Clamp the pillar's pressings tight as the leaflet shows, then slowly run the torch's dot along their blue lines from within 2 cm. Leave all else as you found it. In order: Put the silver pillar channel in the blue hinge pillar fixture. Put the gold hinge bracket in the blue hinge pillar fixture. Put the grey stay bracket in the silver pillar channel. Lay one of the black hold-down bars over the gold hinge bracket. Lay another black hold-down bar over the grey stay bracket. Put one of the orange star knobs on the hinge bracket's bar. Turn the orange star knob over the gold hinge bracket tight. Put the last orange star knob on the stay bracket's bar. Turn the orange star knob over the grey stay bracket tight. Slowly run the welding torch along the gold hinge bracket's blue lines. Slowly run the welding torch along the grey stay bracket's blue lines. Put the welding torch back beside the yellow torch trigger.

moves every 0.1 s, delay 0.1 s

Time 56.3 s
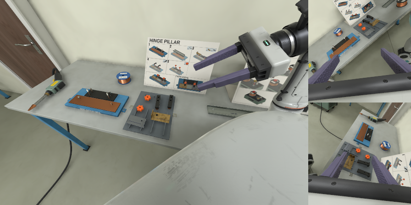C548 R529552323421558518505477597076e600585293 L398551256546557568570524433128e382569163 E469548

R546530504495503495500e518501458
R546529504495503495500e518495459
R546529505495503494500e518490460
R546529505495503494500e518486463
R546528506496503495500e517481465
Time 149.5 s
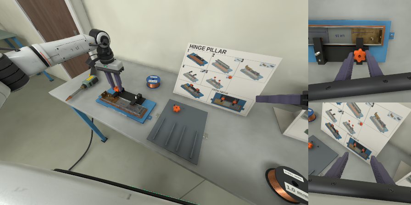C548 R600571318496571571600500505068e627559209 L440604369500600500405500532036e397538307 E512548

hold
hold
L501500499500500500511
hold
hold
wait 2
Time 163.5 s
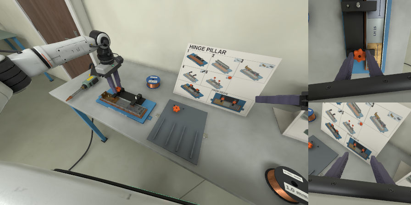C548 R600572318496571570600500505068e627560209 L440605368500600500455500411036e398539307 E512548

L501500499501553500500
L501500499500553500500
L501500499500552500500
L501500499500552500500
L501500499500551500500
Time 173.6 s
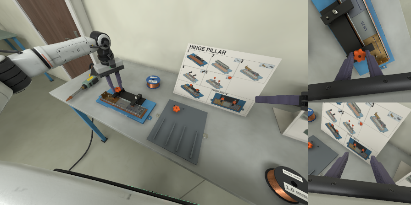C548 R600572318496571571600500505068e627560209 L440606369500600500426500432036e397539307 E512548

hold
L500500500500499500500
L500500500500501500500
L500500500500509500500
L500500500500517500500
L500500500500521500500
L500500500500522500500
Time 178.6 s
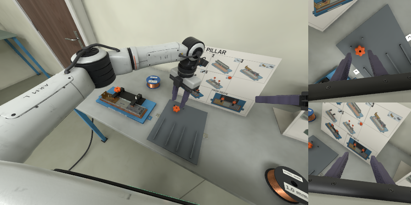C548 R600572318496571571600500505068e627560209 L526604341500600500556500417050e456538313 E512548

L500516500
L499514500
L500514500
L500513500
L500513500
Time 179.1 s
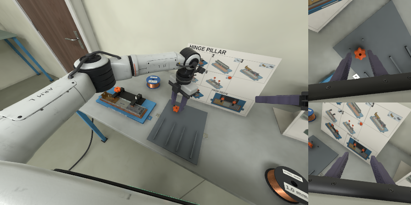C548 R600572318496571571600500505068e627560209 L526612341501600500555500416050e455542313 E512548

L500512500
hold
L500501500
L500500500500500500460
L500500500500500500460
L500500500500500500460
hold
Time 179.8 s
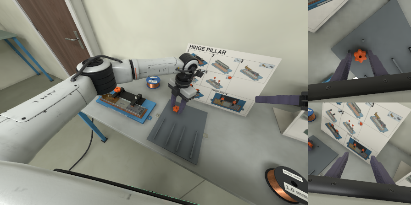C548 R600572318496571571600500505068e627560209 L526616341501600501555500416050e456544313 E512548

hold
L500500500500500500463
hold
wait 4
L500491500
L500482500
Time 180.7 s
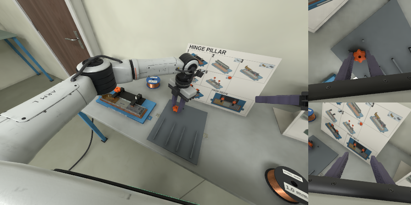C548 R600572318496571571600500505068e627560209 L526616341501600501555500416037e456544313 E512548

L500478500
L500478500
L500481500
L500487499
L500493500
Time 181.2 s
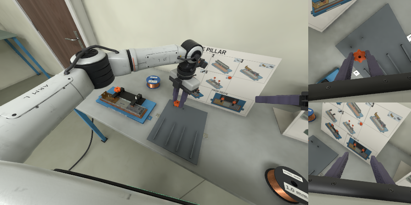C548 R600572318496571571600500505068e627560209 L526605341501600501555500416037e455539313 E512548

hold
L500500500
hold
L499499500500499500500
L493494502500491500500
L487487503500482500500
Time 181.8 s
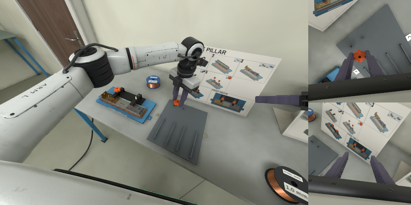C548 R600572318496571571600500505068e627560209 L525603341500600501557500418037e455538313 E512548

L481483504499474500500
L476482505499468500500
L474486506499466500500
L474491506499465501500
L474495505500465501500
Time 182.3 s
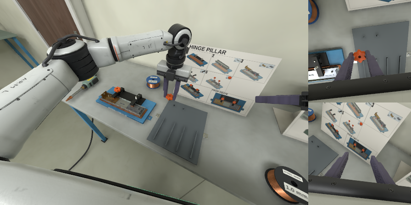C548 R600572318496571571600500505068e627560209 L513595343501600500592499461037e445534315 E512548

L475498505500465500500
L475500506499465500500
L475500506499465500500
L474500505500465501500
L474500505500465501500
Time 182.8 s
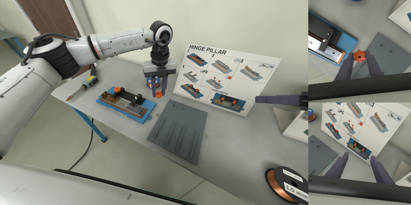C548 R600572318496571571600500505068e627560209 L501594346501600500598499522037e432533316 E512548

L474500506499465500500
L474500506499465500500
L475501505500465500500
L475501505500465501500
L474503506500465501500
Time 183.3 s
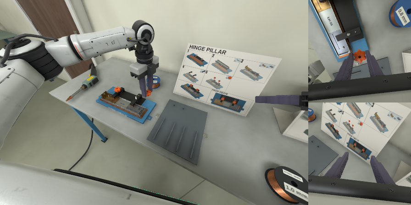C548 R600572318496571571600500505068e627560209 L485594350500600500556500583037e419534315 E512548

L475505506500466500500e481499495
L476508505499467500500e481500494
L477509505499469500500
L482509504500476500500
L488506503501484500500
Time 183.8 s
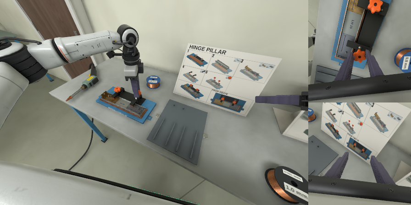C548 R600572318496571571600500505068e627560209 L471598353500600499497501600037e409534312 E512548

L495503501500492500500
L499501500
hold
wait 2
L500502500
L500503500
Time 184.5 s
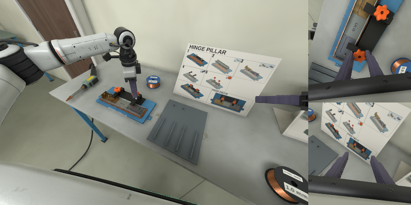C548 R600572318496571571600500505068e627560209 L469600353500600500487500599037e407535311 E512548

L500504499
L500504499
L500504500500499500500
L500504500
L500504500
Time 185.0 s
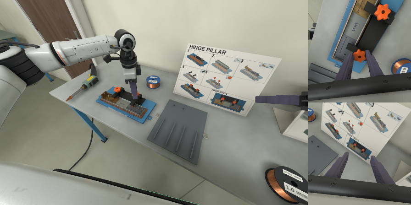C548 R600572318496571571600500505068e627560209 L469601353500600500486500599037e407536311 E512548

L500504500
L500504500
L500504500
L501503500
L501502500
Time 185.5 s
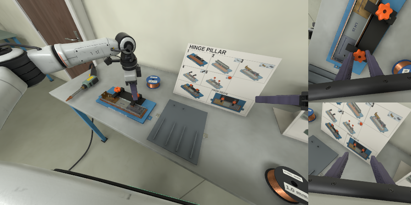C548 R600572318496571571600500505068e627560209 L469604353500600500486500599037e407537311 E512548

hold
hold
L501502500500523500500
L501503500501545500500
L501503500501552500500
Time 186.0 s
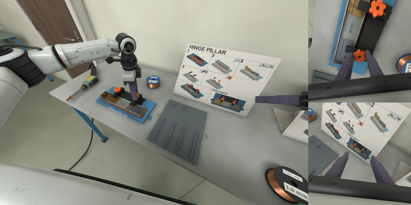C548 R600572318496571571600500505068e627560209 L469604353500600500500500600037e407537311 E512548

L501503500500552500500
L501503499500553500500
L501503499500553500500
L500503499500553500500
L500503499500553500500
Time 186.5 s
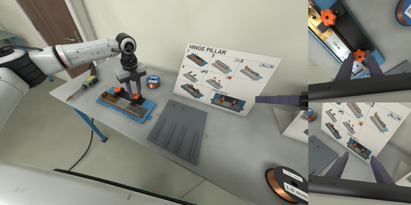C548 R600572318496571571600500505068e627560209 L469604354500600500584500554037e407538311 E512548

L500503498500553500500e499499499
L500503498500553500500
L499503498500553500500
L499503498500552500500
L499503498500552501500
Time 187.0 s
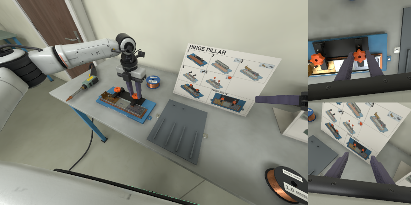C548 R600572318496571571600500505068e627560209 L470604354500600501586500449037e407538311 E512548

L499503499499553501500
L498503499500553501500
L498503499500553501500
L498503499500553501500
L498503500500552501500
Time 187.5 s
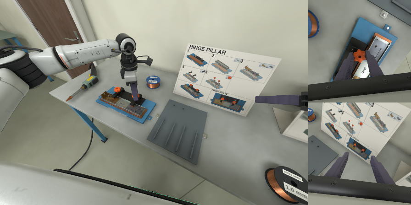C548 R600572318496571571600500505068e627560209 L470604353501600500503500400037e407538311 E512548

L498503500500552501500e500498501
L498503500500553501500
L498503500501553501500
L498503501501552501500
L498503501500552501500
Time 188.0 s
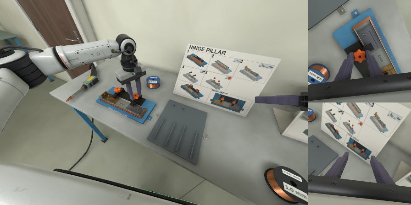C548 R600572318496571571600500505068e627560209 L470605353500600500417500444037e407538311 E512548

L499503501500553500500
L499503501500553500500
L499503501501553500500
L499503501501553500500
L500503501500549500500
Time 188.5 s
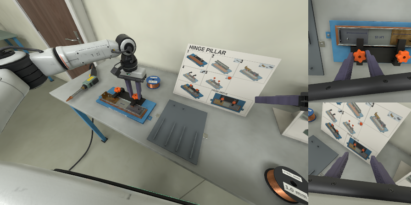C548 R600572318496571571600500505068e627560209 L469605353500600500405500531037e407539311 E512548

L500503501500530500500
hold
L500503501500502500500
hold
hold
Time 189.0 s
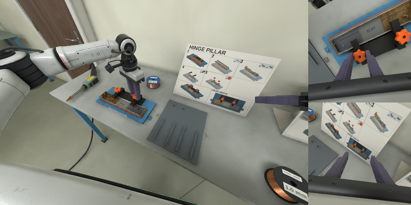C548 R600572318496571571600500505068e627560209 L469605353500600500429500570037e407539311 E512548

L500500501
hold
hold
hold
L500500500
hold
hold
hold
L500500500500500500510
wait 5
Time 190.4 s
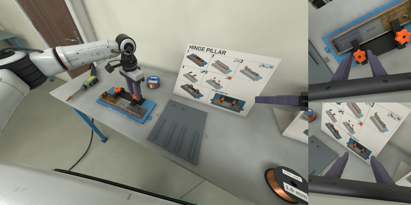C548 R600572318496571571600500505068e627560209 L469605353500600500429500570047e407539311 E512548

hold
L500501500500486500500
L500502501500465500500
L500502501500453500500
L500501500500450500500
L500500500500450500500
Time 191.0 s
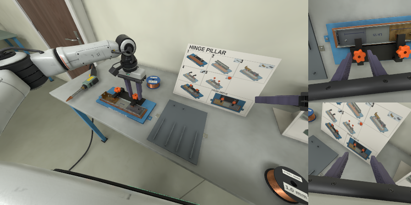C548 R600572318496571571600500505068e627560209 L469605353500600500405500532047e407539311 E512548

L500500500500449500500
L501500500500449500500
L501500499500450500500
L500500500500450500500
L499500500500449500500e498498499
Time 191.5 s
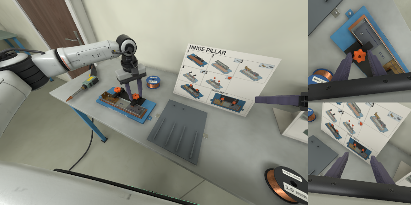C548 R600572318496571571600500505068e627560209 L469605353500600500420500440047e407540311 E512548

L500500500500449499500
L500500500500449499500
L500501500500449500500
L500500500500450500500
L500500500500450500500
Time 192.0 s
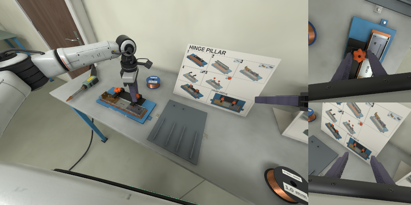C548 R600573318496571571600500505068e627560209 L469605353500600500506500400047e407540311 E512548

L500500500500449500500
L500500500500449500500
L500500500500450500500e498497499
L500500500500450500500
L500500500500449500500
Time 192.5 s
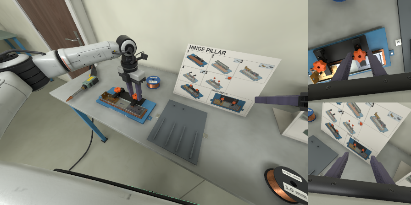C548 R600573318496571571600500505068e627560209 L469606353500600500586500449047e407540311 E512548

L500500500500449500500
L500500500500449500500
L500500500500449500500
L500500500500450500500
L500500500500450500500
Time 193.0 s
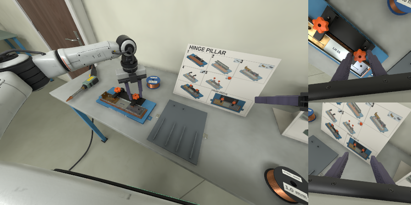C548 R600573318496571571600500505068e627560209 L469605353500600500590500544047e407541311 E512548

L500500500500449500500
L500500500500449500500
L500500500500450500500e501497501
L500500500500463500500
L500500500500484500500
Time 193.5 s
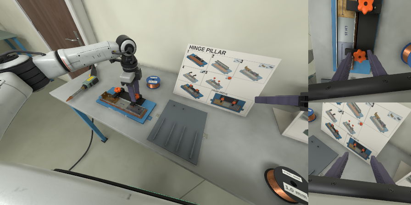C548 R600573318496571571600500505068e627560209 L469605353500600500523500597047e407541311 E512548

hold
L500500500500500500460
L500500500500500500460
L500500500500500500460
hold
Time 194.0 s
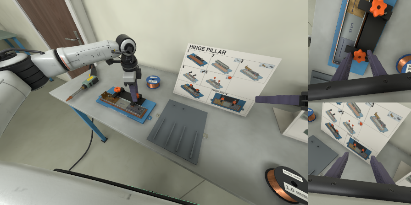C548 R600572318496571571600500505068e627560209 L469605353500600500499500600038e407540311 E512548

L500500500500501500490
L500500500500514500490
L500500500500535500490
L500500500500547500500
L500500500500550500500
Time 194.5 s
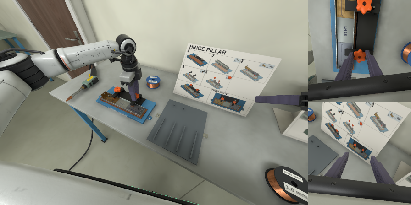C548 R600572318496571571600500505068e627560209 L469605353500600500525500597036e407540311 E512548

L500500499500551500500
L500500499500551500500
L500500499500551500500
L500500499500551500500
L500500499500550500500
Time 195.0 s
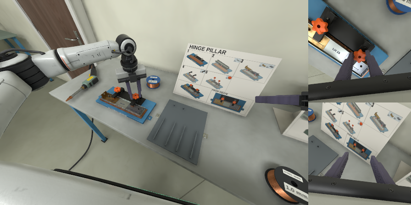C548 R600572318496571571600500505068e627560209 L469605353500600500597500524036e407540311 E512548

L499500499500550500500
L499500499500551500500
L499500499500551500500e498496499
L499500499500551500500
L499500499500551500500
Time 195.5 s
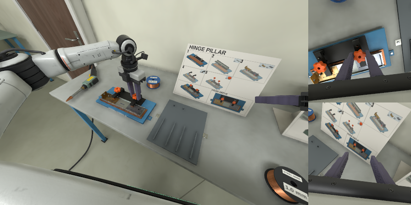C548 R600573318496571571600500505068e627560208 L469606353500600500574500433036e407540311 E512548

L499500499500551500500
L499500499500551500500
L499500500500550500500
L499500500500550500500
L499500500500551500500
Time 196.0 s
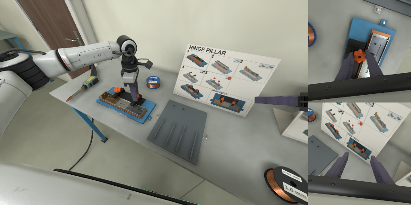C548 R600573318496571571600500505068e627560209 L470606353500600500486500401036e407540311 E512548

L499500500500551500500
L499500500500551500500
L499500500500551500500
L499500500500550500500
L499500500500550500500
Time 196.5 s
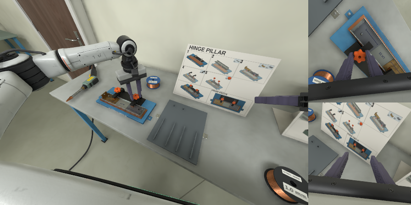C548 R600573318496571571600500505068e627560209 L469606353500600500410500457036e407540311 E512548

L499500500500551500500
L499500501500551500500
L499500501500551500500
L500500500500550500500e499495500
L500500500500537500500
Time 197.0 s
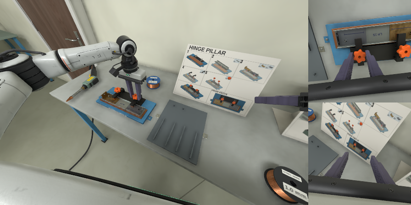C548 R600573318496571571600500505068e627560209 L469606353500600500410500543036e407541311 E512548

L500500500500516500500
L500500500500504500500
hold
L500500500500500500511
hold
hold
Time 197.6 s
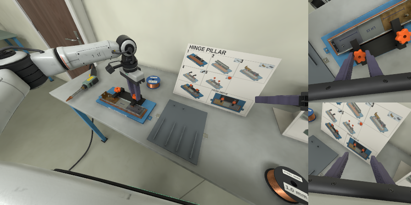C548 R600572318496571571600500505068e627560209 L469605353500600500429500571036e407539311 E512548

hold
hold
L500500500500486500500
L500500500500464500500
L500500500500451500500
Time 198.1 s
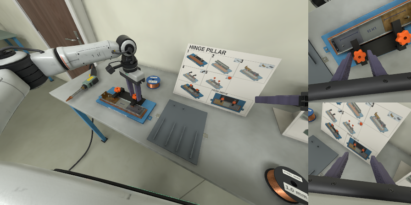C548 R600572318496571571600500505068e627560209 L469605353500600500423500564047e407539311 E512548

L500500500500449500500
L500500500500448500500
L500500500500448500500
L500500500500448499500
L500501500500448499500
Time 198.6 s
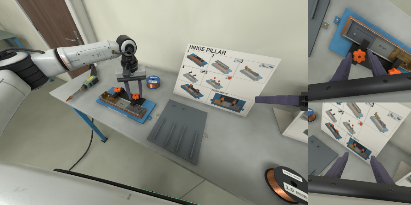C548 R600572318496571571600500505068e627560209 L469605353499600500404500472047e407539311 E512548

L500501500500448500500
L500500500500448500500
L500499500500448500500
L500500500500448500500e500498500
L500500500500448500500
